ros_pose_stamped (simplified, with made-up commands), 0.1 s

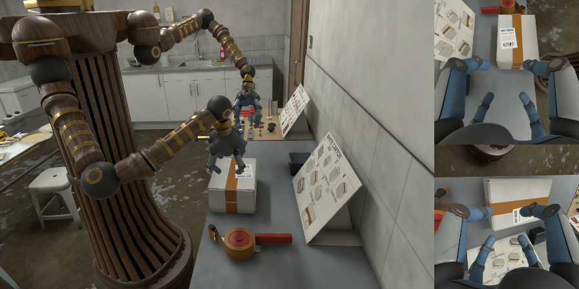R 605 43 1006, -12 36 -93, 44 86 27, 85, tips 0 -52 179, 52 0 179, 0 52 179, -52 0 179. L 522 406 1029, 23 -60 -76, -47 -76 45, 99, tips 0 60 179, 59 0 178, 0 -59 179, -59 0 179. Base. Camera 1067 -782 1544, -47 77 -43, 87 49 -7
right_pose: {position: {x: 0.6050, y: 0.0430, z: 1.0061}, orientation: {x: -0.210, y: -0.959, z: -0.164, w: 0.099}}
right_gripper: {position: 0.0846}
right_thumb: {thumb_x: 0.0000, thumb_y: -0.0520, thumb_z: 0.1790}
right_index: {index_x: 0.0522, index_y: 0.0000, index_z: 0.1786}
right_middle: {middle_x: 0.0003, middle_y: 0.0523, middle_z: 0.1789}
right_ring: {ring_x: -0.0521, ring_y: 0.0000, ring_z: 0.1786}
left_pose: {position: {x: 0.5220, y: 0.4063, z: 1.0289}, orientation: {x: 0.919, y: -0.195, z: 0.188, w: 0.287}}
left_gripper: {position: 0.0994}
left_thumb: {thumb_x: 0.0000, thumb_y: 0.0596, thumb_z: 0.1790}
left_index: {index_x: 0.0595, index_y: -0.0001, index_z: 0.1783}
left_middle: {middle_x: 0.0001, middle_y: -0.0593, middle_z: 0.1785}
left_ring: {ring_x: -0.0594, ring_y: -0.0001, ring_z: 0.1786}
base: {forward: 0.0000, left: 0.0000, turn_left: 0.000}

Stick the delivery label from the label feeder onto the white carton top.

right_pose: {position: {x: 0.6018, y: -0.0005, z: 1.0204}, orientation: {x: -0.209, y: -0.959, z: -0.160, w: 0.103}}
right_gripper: {position: 0.0848}
right_index: {index_x: 0.0524, index_y: 0.0000, index_z: 0.1785}
right_middle: {middle_x: 0.0003, middle_y: 0.0524, middle_z: 0.1789}
right_ring: {ring_x: -0.0522, ring_y: 0.0001, ring_z: 0.1786}
left_pose: {position: {x: 0.5219, y: 0.4062, z: 1.0290}, orientation: {x: 0.919, y: -0.195, z: 0.188, w: 0.287}}
left_gripper: {position: 0.0995}
left_thumb: {thumb_x: 0.0000, thumb_y: 0.0594, thumb_z: 0.1789}
left_index: {index_x: 0.0596, index_y: -0.0001, index_z: 0.1782}
left_middle: {middle_x: 0.0001, middle_y: -0.0595, middle_z: 0.1784}
left_ring: {ring_x: -0.0595, ring_y: -0.0001, ring_z: 0.1786}
base: {forward: 0.0000, left: 0.0001, turn_left: 0.000}
